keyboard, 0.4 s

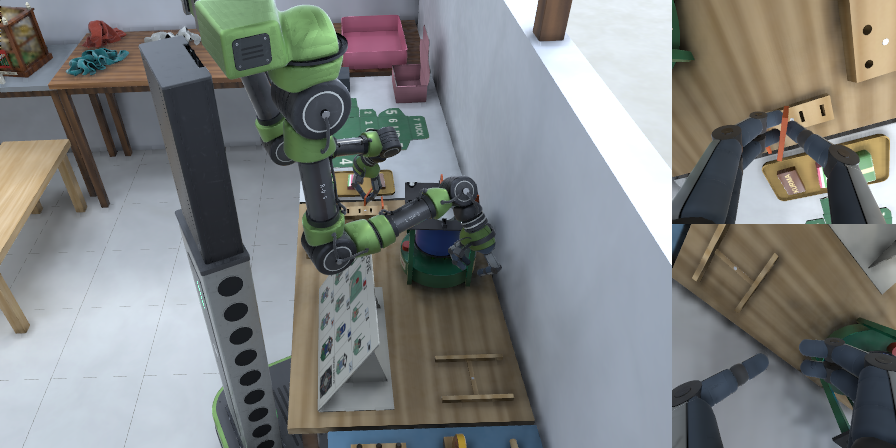R 312 1096 1079, 0 100 0, -73 0 68, 30, tips 0 -24 129, 12 23 131, -12 23 131. L 58 1214 1561, 1 100 0, -92 1 40, 1, tips 0 9 145, 12 -9 147, -12 -9 147. Base. Camera 1327, -2 65 76, 100 4 0

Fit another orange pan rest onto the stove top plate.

L> d4 r30 s27 i1 e16 l1 x1
